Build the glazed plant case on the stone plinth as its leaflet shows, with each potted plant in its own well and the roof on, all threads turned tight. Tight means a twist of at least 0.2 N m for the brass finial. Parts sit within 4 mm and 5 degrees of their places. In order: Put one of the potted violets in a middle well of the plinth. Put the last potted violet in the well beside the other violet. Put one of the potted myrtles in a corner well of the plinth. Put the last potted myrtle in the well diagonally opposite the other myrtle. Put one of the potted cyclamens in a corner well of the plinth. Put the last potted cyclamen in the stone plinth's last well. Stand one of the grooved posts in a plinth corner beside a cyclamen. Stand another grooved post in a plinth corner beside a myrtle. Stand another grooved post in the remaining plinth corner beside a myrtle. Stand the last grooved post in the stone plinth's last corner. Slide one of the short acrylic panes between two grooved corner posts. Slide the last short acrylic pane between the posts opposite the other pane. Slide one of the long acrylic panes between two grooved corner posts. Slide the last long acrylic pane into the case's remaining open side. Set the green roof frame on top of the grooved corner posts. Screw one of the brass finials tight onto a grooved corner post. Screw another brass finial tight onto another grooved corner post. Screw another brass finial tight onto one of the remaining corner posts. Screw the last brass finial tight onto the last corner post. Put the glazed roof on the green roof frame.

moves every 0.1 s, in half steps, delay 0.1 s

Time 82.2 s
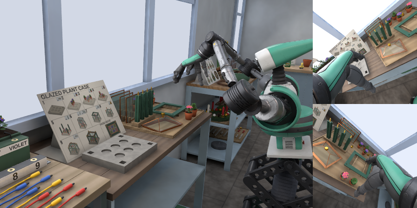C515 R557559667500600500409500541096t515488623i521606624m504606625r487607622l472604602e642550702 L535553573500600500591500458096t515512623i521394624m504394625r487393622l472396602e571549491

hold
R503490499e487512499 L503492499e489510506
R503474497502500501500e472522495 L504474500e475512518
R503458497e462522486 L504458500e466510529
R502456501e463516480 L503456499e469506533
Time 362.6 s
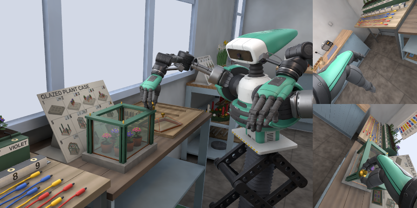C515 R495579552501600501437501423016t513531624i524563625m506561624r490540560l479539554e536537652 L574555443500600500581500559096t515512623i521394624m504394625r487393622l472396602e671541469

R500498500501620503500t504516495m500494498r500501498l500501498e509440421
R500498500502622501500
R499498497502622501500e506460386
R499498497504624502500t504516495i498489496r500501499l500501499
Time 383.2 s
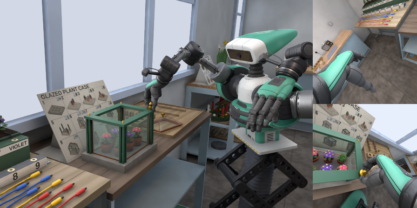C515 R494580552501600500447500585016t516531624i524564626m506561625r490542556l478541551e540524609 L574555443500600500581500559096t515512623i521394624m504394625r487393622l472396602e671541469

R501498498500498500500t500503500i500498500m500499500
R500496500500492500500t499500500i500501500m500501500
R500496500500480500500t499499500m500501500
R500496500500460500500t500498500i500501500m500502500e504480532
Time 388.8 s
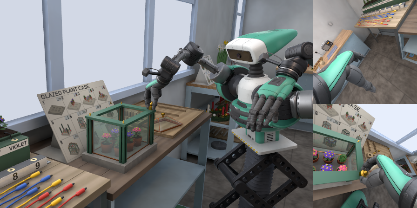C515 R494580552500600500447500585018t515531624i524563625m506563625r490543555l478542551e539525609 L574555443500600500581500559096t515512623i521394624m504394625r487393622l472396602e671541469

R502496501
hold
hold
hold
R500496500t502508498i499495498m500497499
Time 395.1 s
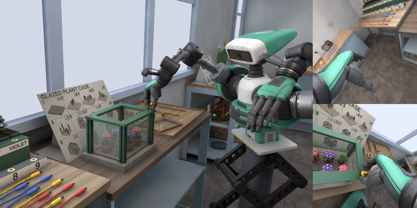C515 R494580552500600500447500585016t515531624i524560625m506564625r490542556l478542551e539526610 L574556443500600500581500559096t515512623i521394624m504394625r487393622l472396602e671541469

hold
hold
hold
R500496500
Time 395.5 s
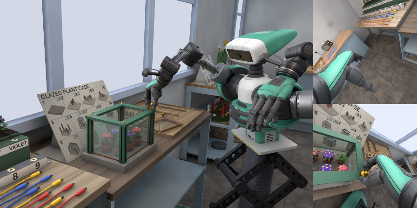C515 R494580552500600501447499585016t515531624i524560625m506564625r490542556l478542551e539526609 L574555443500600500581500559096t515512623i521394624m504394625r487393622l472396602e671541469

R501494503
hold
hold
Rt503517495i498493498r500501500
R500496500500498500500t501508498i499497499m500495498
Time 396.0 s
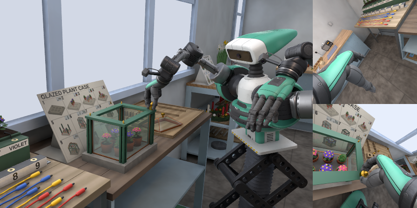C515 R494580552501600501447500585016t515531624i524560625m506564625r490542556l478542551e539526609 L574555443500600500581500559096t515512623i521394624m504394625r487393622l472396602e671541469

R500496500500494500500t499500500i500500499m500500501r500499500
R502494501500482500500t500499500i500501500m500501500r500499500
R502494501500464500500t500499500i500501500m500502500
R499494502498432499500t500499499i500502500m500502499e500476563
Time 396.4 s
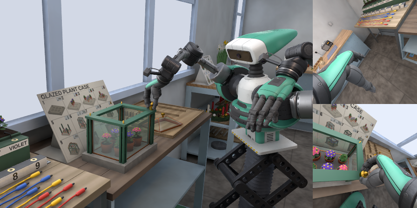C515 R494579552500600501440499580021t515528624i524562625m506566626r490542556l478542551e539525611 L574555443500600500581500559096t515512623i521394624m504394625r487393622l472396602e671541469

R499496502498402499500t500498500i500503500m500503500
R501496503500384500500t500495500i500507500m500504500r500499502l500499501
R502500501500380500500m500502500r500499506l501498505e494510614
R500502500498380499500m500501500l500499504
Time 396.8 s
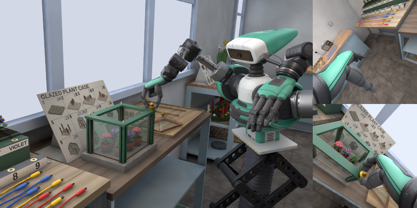C515 R494578552500600501403500525029t515525624i524568625m506570625r490541558l478541552e538522626 L574555443500600500581500559096t515512623i521394624m504394625r487393622l472396602e671541469

R500500500498380499500l500499502e497536607
R502500501498380499500r500500502l500500502
R502500501498380499500r500500502
R499502502498384499500i499501500r500500502
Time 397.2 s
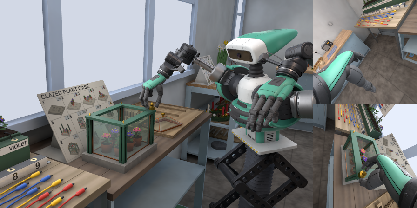C515 R495578552500600501416501446032t515523624i524570625m506570625r490540563l478540556e537528646 L574555443500600500581500559096t515512623i521394624m504394625r487393622l472396602e671541469

R497502501498388499500r500500502l501500502
R497500501498386499500r500500502e473576493
R498500499499382497500
R498502499499380497500l500500501
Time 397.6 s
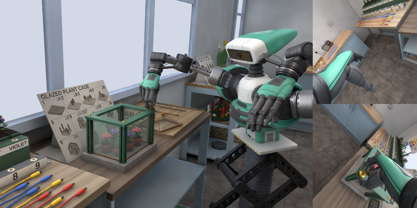C515 R494578552499600501479501402032t515523624i523571625m506570625r490540565l479540558e534542652 L574555443500600500581500559096t515512623i521394624m504394625r487393622l472396602e671541469

R501502498499380497500
R503504499499378497500l500499501e480518388
R503508497499382497500e490498372
R503506497499416497500e500492402
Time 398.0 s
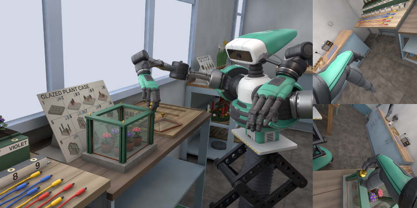C515 R494578552499600500558500418032t515523624i523571625m506570625r490541566l478539559e528551636 L574555443500600500581500559096t515512623i521394624m504394625r487393622l472396602e671541469

R503504497501460498500
hold
R501498503
hold
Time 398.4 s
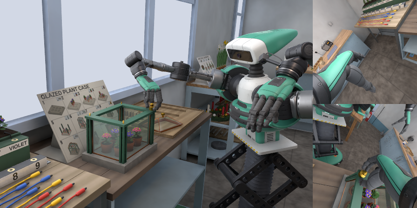C515 R494579552500600499578500437032t515523624i523571625m506570625r490540566l478539560e528550623 L574555443500600500581500559096t515512623i521394624m504394625r487393622l472396602e671541469

hold
hold
R500502500
hold
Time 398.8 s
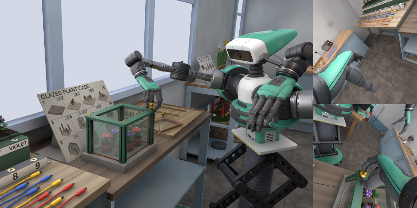C515 R494579552500600500577500437032t515523624i523571625m506570625r490540566l478539560e528550623 L574555443500600500581500559096t515512623i521394624m504394625r487393622l472396602e671541469

hold
hold
R500498500500502500500t500503500i500497500m500496500
R500498500500504500500t500509500i500491500m500495500
R500500500500510500500t500504500m500495500
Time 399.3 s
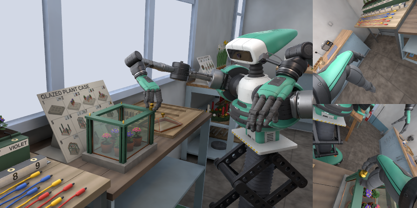C515 R494579552500600500577500436029t515525624i523569625m506568625r490540566l478539560e528550623 L574555443500600500581500559096t515512623i521394624m504394625r487393622l472396602e671541469

R502500501500520500500t500503500i500496500m500495500
R502500501500536500500t501502500i500500499m500499500
R500500500500554500500t501511497i499497499m500497498r500500498l501501498
R499500502500582500500t502518494i499494498m500494496r500500497e508492590
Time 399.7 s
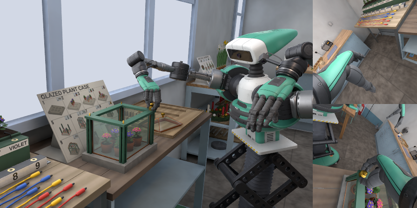C515 R494579552500600500564500423021t515528624i524564625m506564625r490540566l478539560e528550628 L574555443500600500581500559096t515512623i521394624m504394625r487393622l472396602e671541469

R499498502500604500500t502518494i499492498m500492496r500500497l501501497
R501498503500616500500i499491498m500490497r500500497
R502498501499616502500t502516495r500500497l500500498e529458577
R503498499499614502500r500500497l500500498
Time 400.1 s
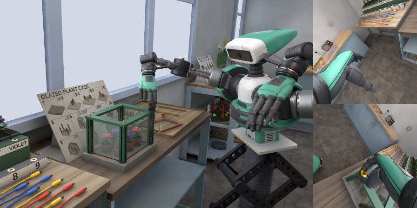C515 R494580552501600501499501400017t515531623i524563625m507564625r490541562l479540556e530548646 L574555443500600500581500559096t515512623i521394624m504394625r487393622l472396602e671541469

R501498498499612502500r500500497l500500498
R500498500499610502500e523432497
R500498500499610502500r500501497l500501498
R500498500501614503500e515430448
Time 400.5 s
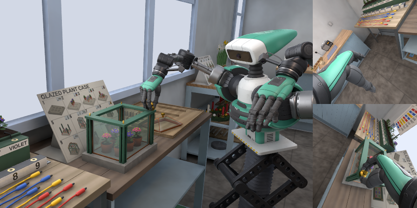C515 R494580552501600501430501429017t515531624i524563625m507563625r490540559l479540554e536536652 L574555443500600500581500559096t515512623i521394624m504394625r487393622l472396602e671541469

R500498500502618501500
R498498499502620501500r500501499l500501498e508448402
R498498499502622501500
R500498500504622502500
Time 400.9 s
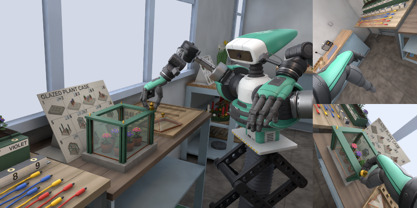C515 R494580552501600499400501501017t514531624i524563625m507563625r490542557l478542551e538525639 L574555443500600500581500559096t515512623i521394624m504394625r487393622l472396602e671541469

R500498500504624500500t504517494r499501499e508494378
R500498500503624499500
R500498500503622499500
R502498501503596499500
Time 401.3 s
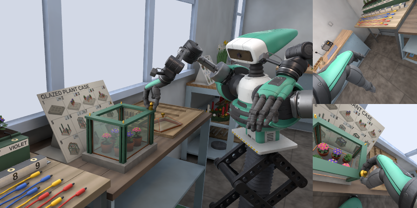C515 R494580552500600499434501575017t514530624i524562625m507563625r489543556l478542551e539523617 L574555443500600500581500559096t515512623i521394624m504394625r487393622l472396602e671541469

R502498501503552499500
hold
Rt505515496i499494498m499493497
Rt505517495m499492497
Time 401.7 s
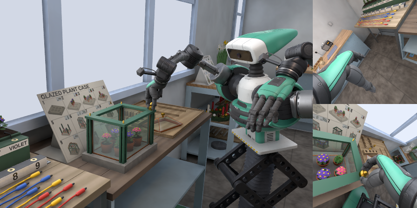C515 R494580552500600500462500593017t514530623i524562625m507563625r489543556l478542551e539528606 L574555443500600500581500559096t515512623i521394624m504394625r487393622l472396602e671541469

R500498500500502500500t505518495i498493498
Ri498492497
R500498500500500500500t502509498i499496499m500496499
R499498502500496500500t500499500i501500500m501500500e493508501
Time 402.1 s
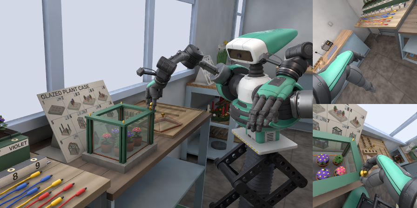C515 R494580552500600501463499593017t515531624i524563625m506563625r489543556l478542551e539528605 L574555443500600500581500559096t515512623i521394624m504394625r487393622l472396602e671541469

R500496500500488500500i500501500m500501500e497500512
R499496502500476500500t500499500i500501500m500502500
R500494500500452500500t500499500i500502500m500502500
R500496500500428500500t500498500i500503500m500502500e500472563
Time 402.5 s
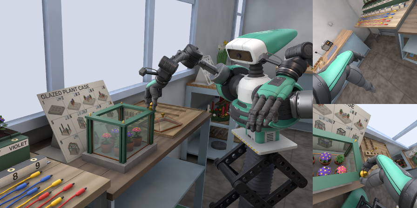C515 R494579552500600501452499588022t514528624i525564625m506565625r489543556l478542551e538528607 L574555443500600500581500559096t515512623i521394624m504394625r487393622l472396602e671541469

R500496500498410499500t501496500i500505500m500504500r500499504l500499503
R501496503500404500500t501496500i499504500m500504500
R501498503500402500500r500498507l501498506e496494594
R500500500500402500500t500499500l501499503
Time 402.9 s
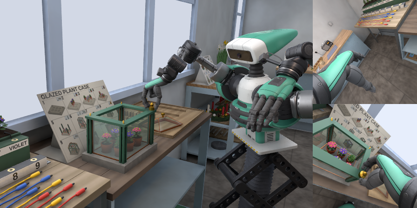C515 R494579552500600501410500544031t515524624i524569625m506569625r490541559l478541554e538524622 L574555443500600500581500559096t515512623i521394624m504394625r487393622l472396602e671541469

R500500500499402497500i500501500m500501500r500501503l500500503
R500500500499402497500r500500502l500500502e495528589
R499500502498404499500r500500502
R499500502498404499500l501500501
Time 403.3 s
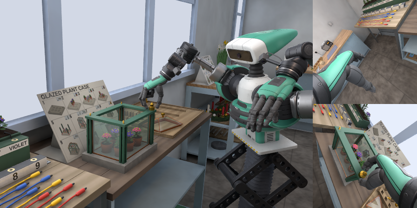C515 R494579552500600502403501477032t515523624i524570625m506570625r490541564l478540558e537526640 L574555443500600500581500559096t515512623i521394624m504394625r487393622l472396602e671541469

R499500502498402499500r500500501l501500501e495546559
R499500502498402499500
R498500499498402499500
R498502499499404497500l500499501
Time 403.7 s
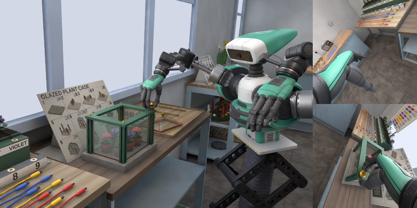C515 R495578552499600501438501421032t515523624i524570625m506570625r490541566l479540559e536535651 L574555443500600500581500559096t515512623i521394624m504394625r487393622l472396602e671541469

R498504499499424497500
R500506500499458497500
hold
hold
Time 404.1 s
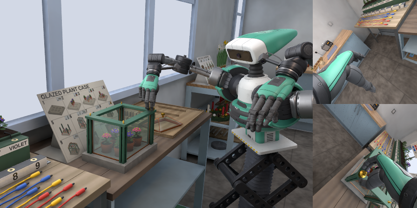C515 R494579552500600501477501403032t515523624i524570625m506570625r490541566l478539560e533544651 L574555443500600500581500559096t515512623i521394624m504394625r487393622l472396602e671541469

hold
hold
hold
R500502500t500505500i500495500m500494500
Rt500511500i500489500m500489500
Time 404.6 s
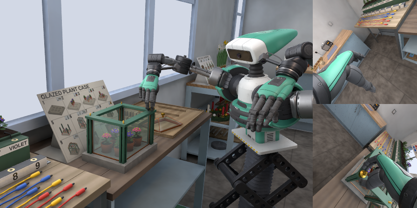C515 R494579552500600501477501403032t515523624i524570625m506570625r490541566l478539560e533544651 L574555443500600500581500559096t515512623i521394624m504394625r487393622l472396602e671541469

Rt500512500i500489500m500488500
Rt500503499i500500499m500499499
Rt501515495i499497498m500495496r500500498l501501498
Rt503527488i498490495m499489493r500500497
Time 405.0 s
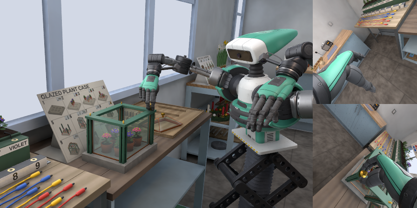C515 R494579552500600501477501403020t515529625i524563625m506564626r490541566l478539560e533544651 L574555443500600500581500559096t515512623i521394624m504394625r487393622l472396602e671541469

Rt503531487i498487495m499486493l501500497
Rt503531487i497485495m499484493r500500497l501500497
R501498498500506500500t503530487m500484493r500500497
R501498498500520500500r500500497l500500498
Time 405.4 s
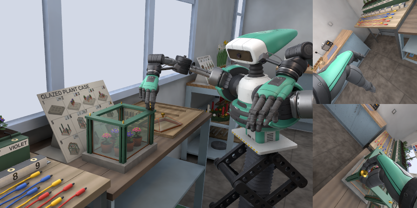C515 R494580552500600501477501403016t515531624i523562624m505563624r490541562l479539556e533544651 L574555443500600500581500559096t515512623i521394624m504394625r487393622l472396602e671541469

R500498500500538500500i498486495r500501497l500500498e511474509
R500498500500552500500
R500498500500562500500r500501497l500501498
R500498500499566502500
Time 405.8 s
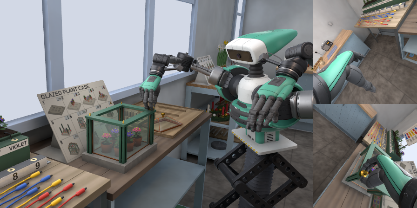C515 R495580552501600500451501413016t514531624i524562624m506563625r490541559l479540553e534540653 L574555443500600500581500559096t515512623i521394624m504394625r487393622l472396602e671541469

R500498500499560502500e510462487
R498498499500550500500t507530487r500501499l500501499
R498498499500542500500
R498498499500540500500
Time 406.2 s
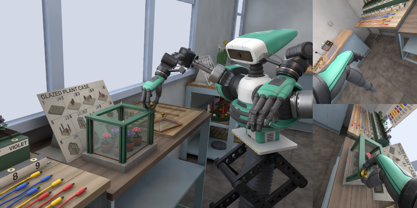C515 R495580552500600500422500437015t511532623i524561624m506563625r490542557l478541552e536534651 L574555443500600500581500559096t515512623i521394624m504394625r487393622l472396602e671541469

R500498500500538500500t510530487r500501499l500501499
R500498500502538501500e503478473
R500498500502534501500t512531487
R497498501501524498500
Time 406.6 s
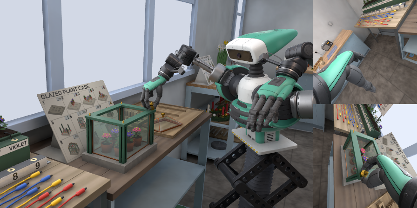C515 R495580552500600500409500460015t510532623i524561624m506563625r490543556l478542551e537530647 L574555443500600500581500559096t515512623i521394624m504394625r487393622l472396602e671541469

R499498502501516498500
R499498502500514500500
R499500502500500500500t514531486m499483492
hold
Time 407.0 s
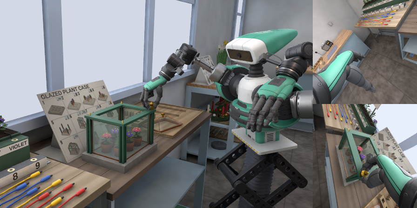C515 R495580552500600500405500470015t510532623i524560624m506563625r490543556l478542551e537528644 L574555443500600500581500559096t515512623i521394624m504394625r487393622l472396602e671541469

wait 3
R498498499t513527489i497488496m501486494
R498496499t506513496i499495498m501493497
Rt499500500i500501500m499500500
R500496500t500499500m499501500
Rt500499500i500502500m500502500
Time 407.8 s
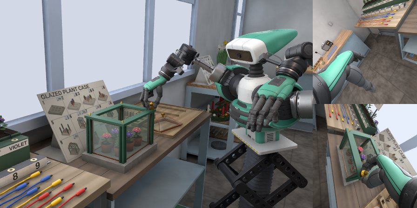C515 R494579552500600500406500467017t510531624i525562624m504563625r490543556l478542551e537529645 L574555443500600500581500559096t515512623i521394624m504394625r487393622l472396602e671541469

Rt501499500i500502500m500502500
Rt501498499i500503500m500504500
Rt503493500i499508500m501506500r500498504l501498503
Rt504493500m502505500r500499504l501497505
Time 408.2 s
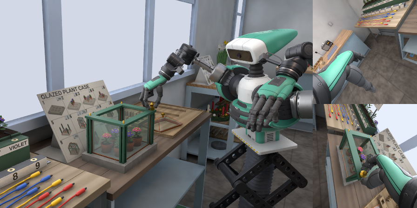C515 R495579552500600500406500467023t510528624i525565625m504566625r490543556l478542551e537529645 L574555443500600500581500559096t515512623i521394624m504394625r487393622l472396602e671541469

Rt503496501i499504501r500498507l500499503
R500488500l500499505
R500468500r500500503
R500446504t501501500r500500502l501499504
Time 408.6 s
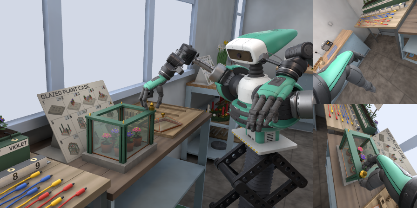C515 R494579552500600500406500467035t514521624i524572625m506571625r490540563l478540556e537529645 L574555443500600500581500559096t515512623i521394624m504394625r487393622l472396602e671541469

R500434506r500500502
R496438520499504502500e516476509
R494458536499510502500r500500501
R490486561498518504500
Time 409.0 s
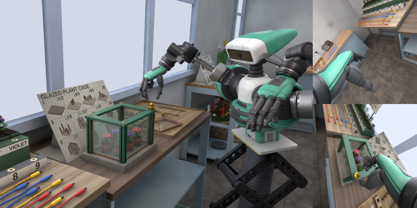C515 R494567553500600500405500468034t515522624i524571626m506571625r490540565l479539559e539525645 L574555443500600500581500559096t515512623i521394624m504394625r487393622l472396602e671541469

R485510583497524503500
R480522600496528505500
R478526610498530506500e527520576
R479526613498530506500e532520574
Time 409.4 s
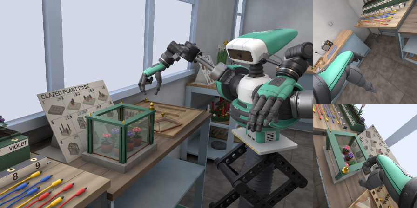C515 R491567568497600498402497483034t515522624i524571626m506571625r490540566l479539560e542527657 L574555443500600500581500559096t515512623i521394624m504394625r487393622l472396602e671541469

R480526611498530506500e533526572
R482528612498530506500e534532568
R482528612498532506500e536534565
R484528612498532506500e537538561
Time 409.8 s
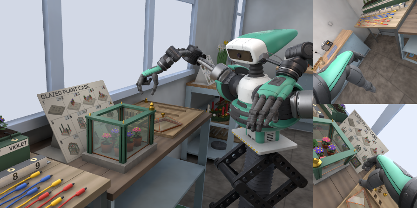C515 R487572591492600497400492504034t515522624i524571626m506571625r490540566l479539560e549532671 L574555443500600500581500559096t515512623i521394624m504394625r487393622l472396602e671541469

R485524613498532506500e541538558
R489526615498532506500e544540555
R492524614497530507500
R496526613498532506500
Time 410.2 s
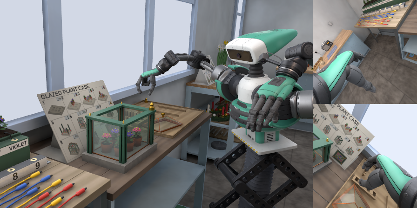C515 R484578614487599496404489526034t515522624i524571626m506571625r490540566l479539560e558540683 L574555443500600500581500559096t515512623i521394624m504394625r487393622l472396602e671541469

R501526613498532506500m501500500
R502524614498532506500
R502524614498532506500
R504524614498532506500
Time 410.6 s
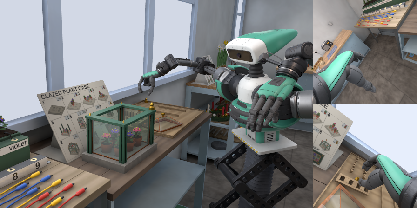C515 R483583636482598497412485546034t515522624i524571626m506571625r490540566l479539560e568551693 L574555443500600500581500559096t515512623i521394624m504394625r487393622l472396602e671541469

R505524613498532506500
R507522613498532506500
R504524614498532506500
R504524614499532508500
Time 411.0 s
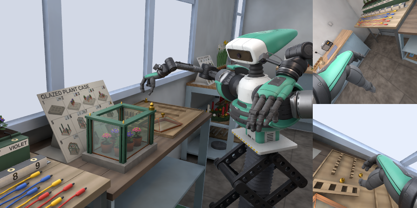C515 R484587659478598499425483564034t515522624i524571626m507571625r490540566l479539560e579560698 L574555443500600500581500559096t515512623i521394624m504394625r487393622l472396602e671541469

R505524613499532508500e543538507
R505522613498532506500e536534506
R505522613498530506500e532532502
R505524613498532506500
